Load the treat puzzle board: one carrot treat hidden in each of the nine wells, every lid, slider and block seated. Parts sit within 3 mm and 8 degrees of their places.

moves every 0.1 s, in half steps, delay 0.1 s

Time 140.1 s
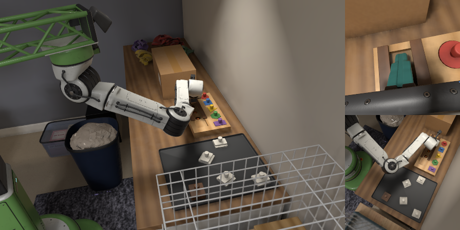C535 R508703582488571570598500517000e490652460

hold
R498508499
hold
hold
R496508499
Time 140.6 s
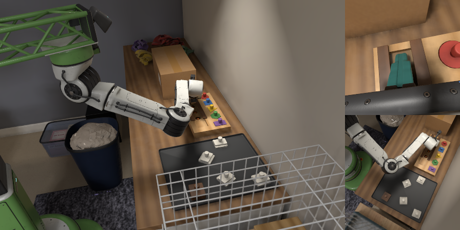C535 R508703582488570570598500517000e490652460

hold
hold
R496508499
hold
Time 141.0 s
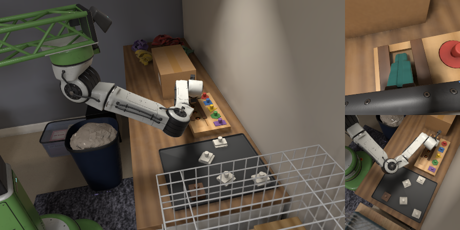C535 R507703582488570570598500517000e490652459

hold
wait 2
R497498500
R497490500
R498478499
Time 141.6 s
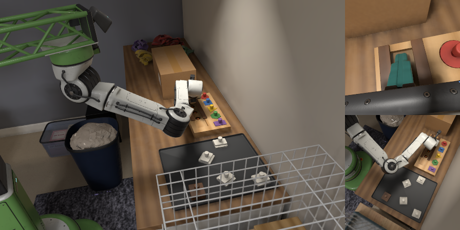C535 R507703582488571570598500517000e490652459

R500472497500500500534
R500474500
R499482502
R499490502
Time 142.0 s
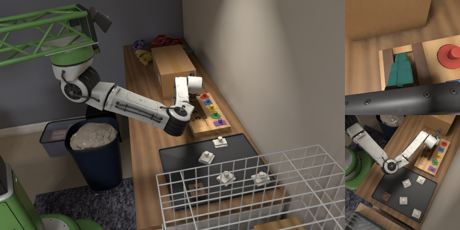C535 R507697582488571570599500517000e491651459

hold
hold
hold
hold
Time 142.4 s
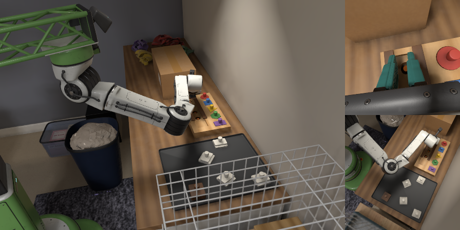C535 R507696582488571570598500517030e491650459

hold
hold
R505494488498500499500e509482489
R510484472494498498500
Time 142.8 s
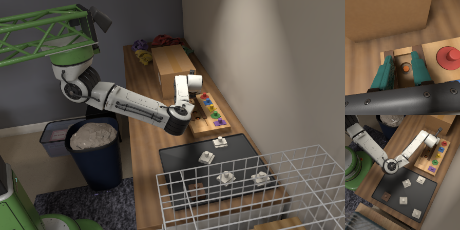C535 R507695582488571569598500517034e492649458

R519480443489490494500
R526484418482484490500
R533486400478480489500e515438450
R535490394476478488500e514434452
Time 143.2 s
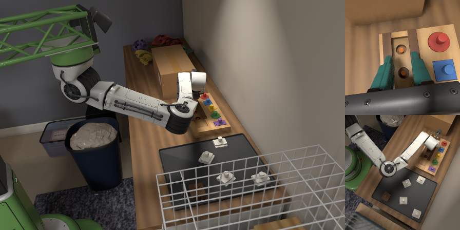C535 R511692569487578561597497525034e493643452

R535494391475478487500e510438454
R536496390472478487500e506444458
R536496390472478487500e503442458
R539498390475478487500e500448462
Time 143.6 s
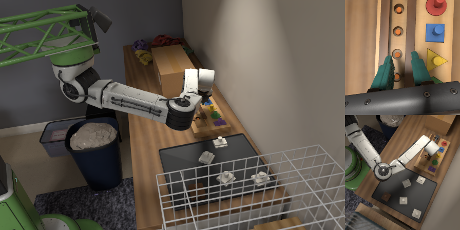C535 R520690543487590542590493543034e495628440

R539500390475478487500e496454461
R537502388473478488500e495456465
R536502390473478488500e494454466
R539502390475478487500e493458468
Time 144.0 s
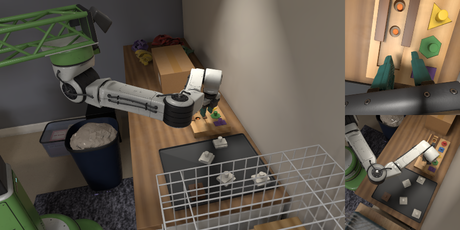C535 R527690523490596525583494556034e495622433

R540506391475480487500e491462470
R538508394475480487500e490468471
R535512404478482489500e489474473
R529514418482486490500e489484475
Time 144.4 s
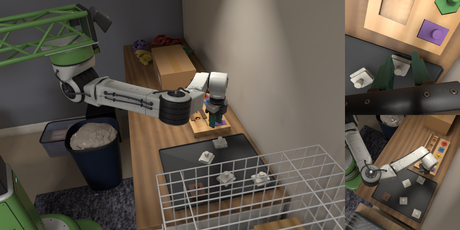C535 R535690501497600507573498568034e492615426

R519522446489492494500e493492484
R510524472494496498500e495500491
R503518490
hold
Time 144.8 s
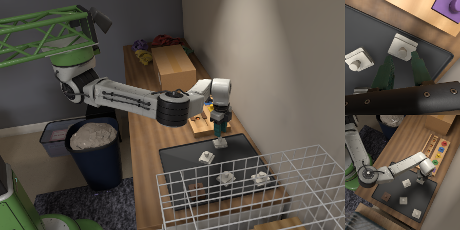C535 R539695490500600500569500572034e491614423

hold
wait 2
R500516503
R500532503
R499542502
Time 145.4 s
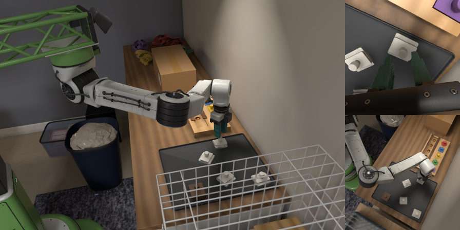C535 R539697491500600500569501572034e491616424

R500540500501500498466
R500530500
R501518498
R500508500
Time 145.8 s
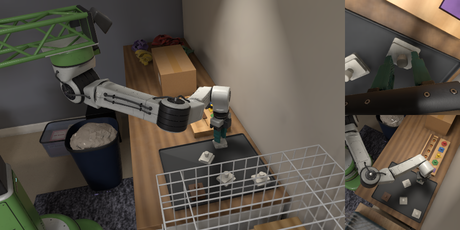C535 R539704491500600500569500572030e491620424

hold
hold
hold
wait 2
R500484500500498500500
